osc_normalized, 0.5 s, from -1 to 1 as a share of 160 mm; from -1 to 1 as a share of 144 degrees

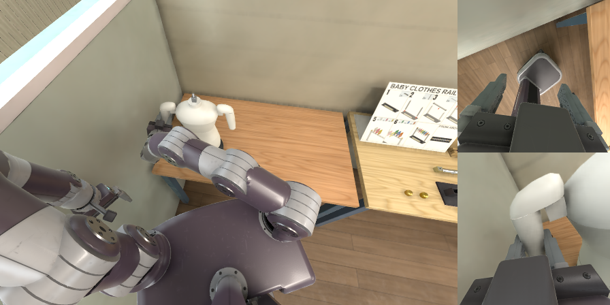R 620 113 265, 94 -29 -17, -32 -92 -22, 35. L 231 311 295, 0 0 -100, 56 -83 0, 94. Base. Camera 0 -17 908, 48 -13 -87, -27 -96 0

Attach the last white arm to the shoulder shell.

[0.008, 0.008, 0.073, -0.019, -0.005, 0.000, -0.03, 0.013, 0.003, -0.005, 0.000, 0.000, 0.000, -1.00, 0.000, 0.000, 0.000]
